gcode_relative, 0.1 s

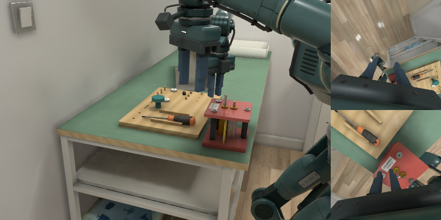R 385 10 968, 0 0 -100, -73 -68 0, 20. L 422 346 1105, 0 -1 -100, 69 -73 1, 46. Base. Camera 351 989 1310, 18 -90 -39, -98 -20 1

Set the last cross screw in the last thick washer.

T1 G91 G1 X3.9 Y-22.1 Z-3.9 A0.2 B0.0 C8.0 S19.5
